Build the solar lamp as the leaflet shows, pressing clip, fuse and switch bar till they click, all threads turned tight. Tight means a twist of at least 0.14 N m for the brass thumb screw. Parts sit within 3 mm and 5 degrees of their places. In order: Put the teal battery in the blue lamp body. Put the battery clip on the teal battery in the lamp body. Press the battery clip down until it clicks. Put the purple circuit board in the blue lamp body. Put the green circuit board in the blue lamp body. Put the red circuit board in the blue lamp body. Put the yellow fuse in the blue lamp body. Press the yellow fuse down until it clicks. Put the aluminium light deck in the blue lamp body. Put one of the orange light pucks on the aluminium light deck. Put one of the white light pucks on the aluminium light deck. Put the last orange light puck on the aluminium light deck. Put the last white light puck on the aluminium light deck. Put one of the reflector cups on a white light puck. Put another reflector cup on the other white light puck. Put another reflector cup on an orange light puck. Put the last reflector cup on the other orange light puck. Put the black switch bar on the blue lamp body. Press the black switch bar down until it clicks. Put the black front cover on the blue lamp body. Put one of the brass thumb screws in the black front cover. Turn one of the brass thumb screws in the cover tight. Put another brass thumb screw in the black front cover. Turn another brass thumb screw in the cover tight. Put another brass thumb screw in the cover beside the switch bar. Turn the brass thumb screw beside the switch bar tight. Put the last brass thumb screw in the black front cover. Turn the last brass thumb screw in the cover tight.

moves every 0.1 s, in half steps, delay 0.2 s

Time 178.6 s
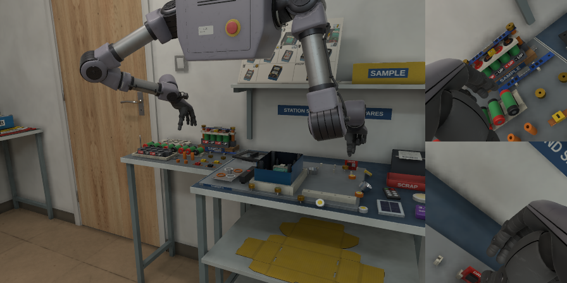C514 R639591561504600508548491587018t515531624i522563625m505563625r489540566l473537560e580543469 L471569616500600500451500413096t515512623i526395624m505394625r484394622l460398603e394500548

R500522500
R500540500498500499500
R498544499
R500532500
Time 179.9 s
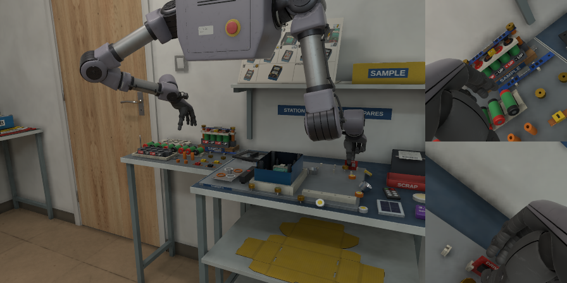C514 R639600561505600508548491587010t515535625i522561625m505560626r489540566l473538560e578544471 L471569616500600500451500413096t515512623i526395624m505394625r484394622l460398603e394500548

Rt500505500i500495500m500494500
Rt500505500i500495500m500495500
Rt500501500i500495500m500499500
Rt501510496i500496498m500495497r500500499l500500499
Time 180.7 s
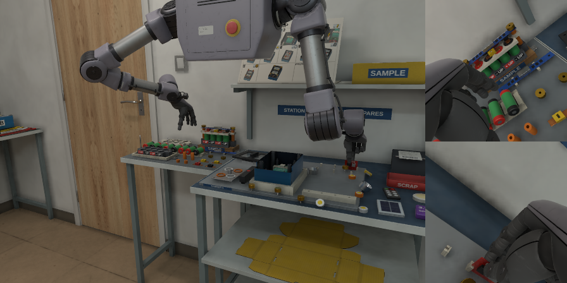C514 R639600561505600508548491587000t515542624i521554625m505555626r489540565l473538558e578544471 L471569616500600500451500413096t515512623i526395624m505394625r484394622l460398603e394500548

Rl500500498
R498500499r500500497l500500498
Rr500500497l500500498
hold
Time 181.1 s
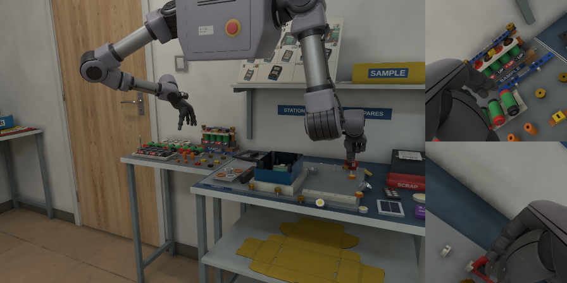C514 R639600561505600508548491587000t515543624i521554625m505555626r489540561l473538556e578544471 L471569616500600500451500413096t515512623i526395624m505394625r484394622l460398603e394500548

R498486499t504522490m500484491r500501497l500501498
R498462499
R498442499
R500436500r500501499l500501498
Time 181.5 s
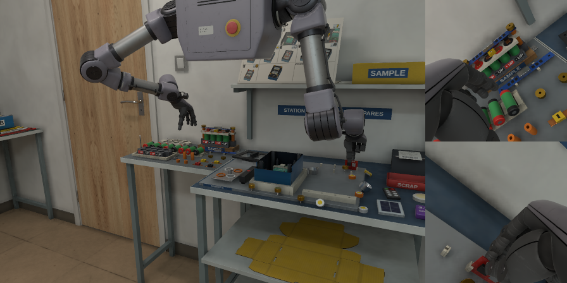C514 R639598561505600508548491587000t515543624i521554625m505555626r488541558l473538553e578544470 L471569616500600500451500413096t515512623i526395624m505394625r484394622l460398603e394500548

R502434501
R502434501
R500434500r500501499l500501499
R500436500
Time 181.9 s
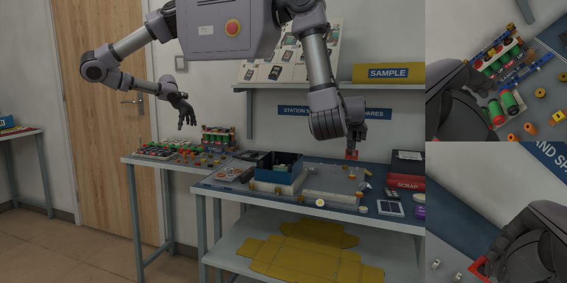C514 R639585561505600508548491587000t515543624i521554625m505554626r488542556l472539551e582542468 L471569616500600500451500413096t515512623i526395624m505394625r484394622l460398603e394500548

R500450500
R500474500
hold
hold
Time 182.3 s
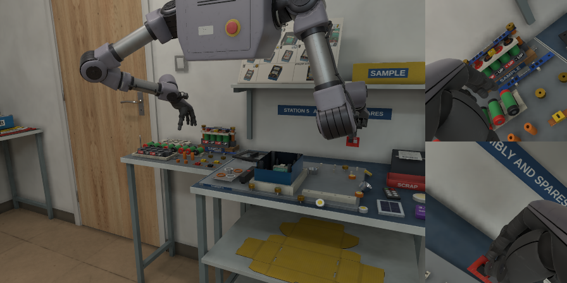C514 R639573561505600508548491587000t515543624i521554625m505554626r488543556l472540551e586541466 L471569616500600500451500413096t515512623i526395624m505394625r484394622l460398603e394500548

hold
B498503500
B494509500
R497500501 B487519500
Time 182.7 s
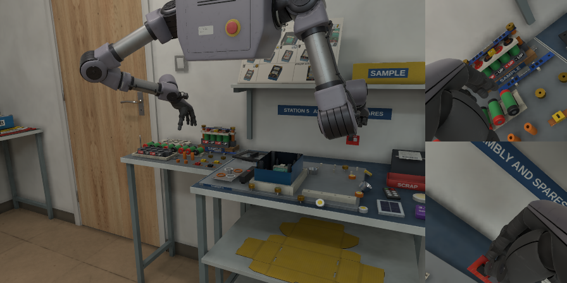C514 R639573561505600508548491587000t515543624i521554625m505554626r488543556l472540551e585541466 L471569616500600500451500413096t515512623i526395624m505394625r484394622l460398603e394500548

B480530500
B474539499
B470547499
B466553499
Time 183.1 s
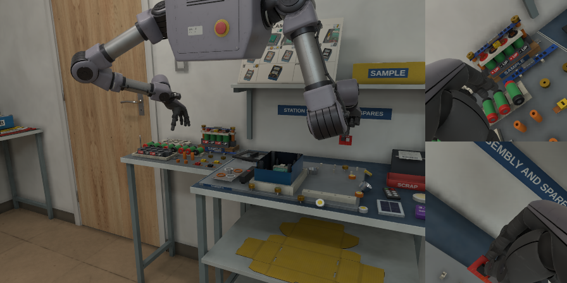C514 R626573560504600508548491587000t515543624i521554625m505554626r488543556l472540551e573541465 L458569615500600500451500413096t515512623i526395624m505394625r484394622l460398603e381500547

B463557500
B461558500
B462557499
B464554499
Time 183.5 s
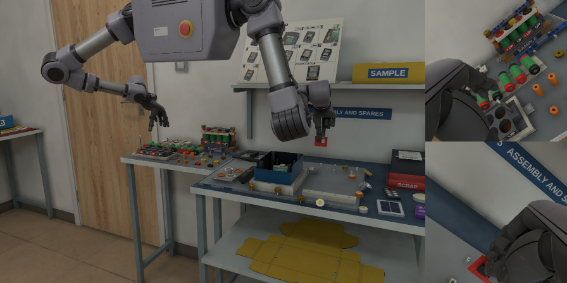C514 R598573558504600508548491587000t516543624i521554625m505554626r488543556l472540551e545541464 L430569614500600500451500413096t515512623i526395624m505394625r484394622l460398603e354500546

B466551499
B470545500
B475538500
B482527500
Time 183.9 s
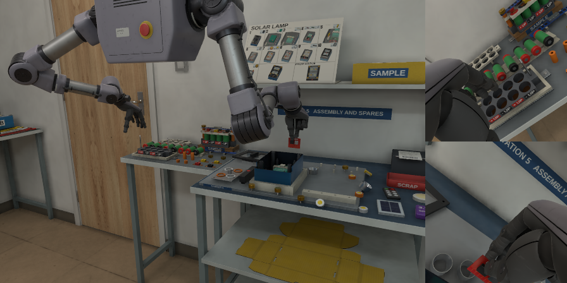C514 R573573556504600508549491587000t516543624i521554625m505554626r488543556l472540551e520541462 L405569612500600500451500413096t515512623i526395624m505394625r484394622l460398603e329500544

B489517500
hold
hold
hold
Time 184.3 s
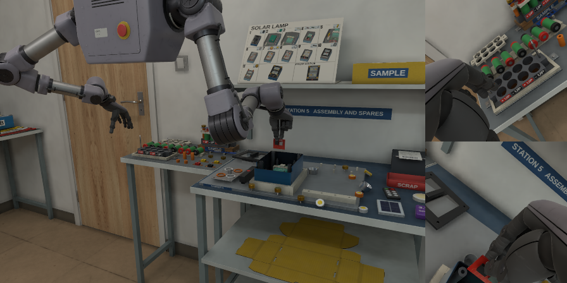C514 R563573555504600508549491587000t516543624i521554625m505554626r488543556l472540551e510541461 L395569611500600500451500413096t515512623i526395624m505394625r484394622l460398603e319500544

hold
hold
hold
hold
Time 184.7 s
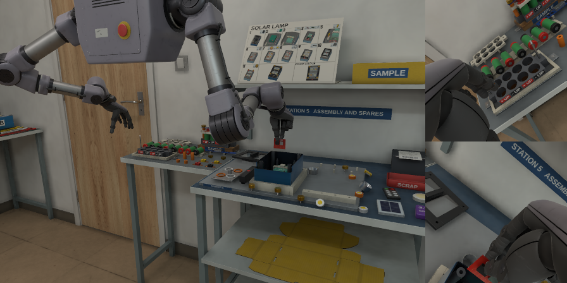C514 R564573555504600508549491587000t516543624i521554625m505554626r488543556l472540551e510541461 L396569611500600500451500413096t515512623i526395624m505394625r484394622l460398603e320500544

R490512466
R478526431
R472538411
R472540415t502521490m500484490
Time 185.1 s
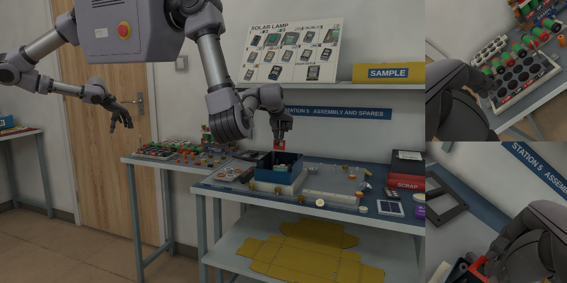C514 R562576549505600507549491587000t516543624i521554625m505554626r488543556l472540551e510538452 L396569612500600500451500413096t515512623i526395624m505394625r484394622l460398603e319499544

R474542421
R475544419501498498500
R479550430
R482552442
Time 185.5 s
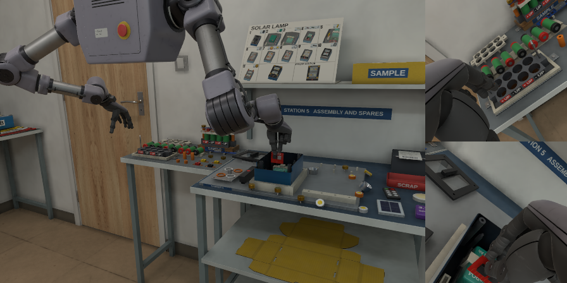C514 R557584532505600508548491587000t515543624i521554625m505554626r488543556l472540551e508526434 L396569611500600500451500413096t515512623i526395624m505394625r484394622l460398603e319499544

R489536468
hold
hold
hold
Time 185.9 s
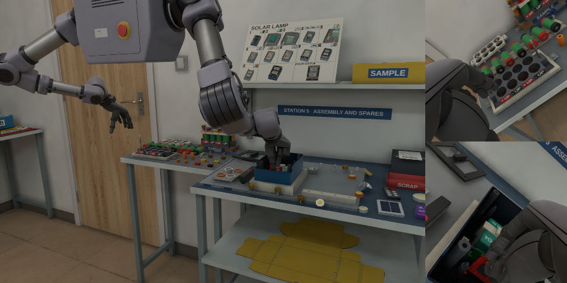C514 R554591524505600508548490587000t515542624i521554625m505554626r488543556l472540551e505523429 L396569611500600500451500413096t515512623i526395624m505394625r484394622l460398603e319500544

hold
R500500500
R500502500501498498500
R497504501502494492500
R496506500503490488500
R495506502503488488500
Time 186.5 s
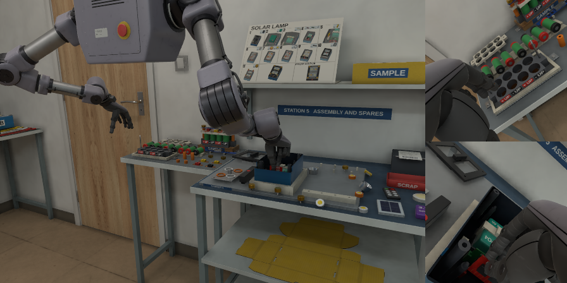C514 R554591524506599508547490588000t515542624i521554625m505554626r488543556l472540551e504523429 L396569611500600500451500413096t515512623i526395624m505394625r484394622l460398603e319500544

R497504501502490492500
hold
hold
hold
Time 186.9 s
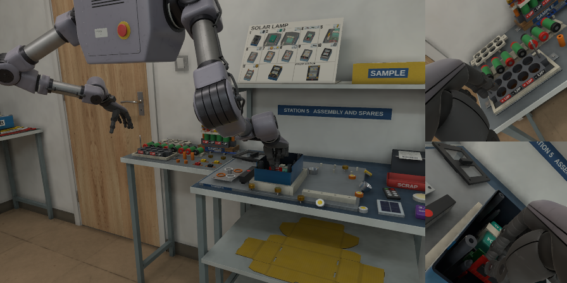C514 R554592524513599511539485591000t515542624i521554625m505554626r488543556l472540551e502523429 L396569611500600500451500413096t515512623i526395624m505394625r484394622l460398603e319500544

R500502500
R500506500
R500506500
R497504501501500498500
R499504502500500500500
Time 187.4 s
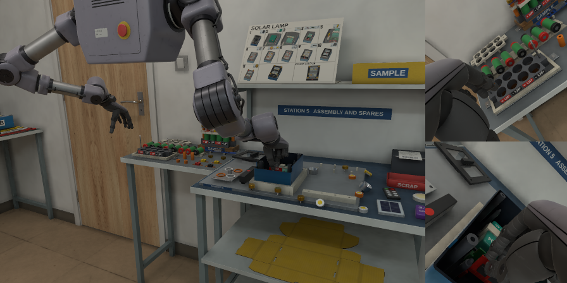C514 R554593524513599511539485591000t515542624i521554625m505554626r488543556l472540551e502524430 L396569611500600500451500413096t515512623i526395624m505394625r484394622l460398603e319500544

R500506500501500503500
R503506499504500506500
R504508497505500507500
R504512497504500506500
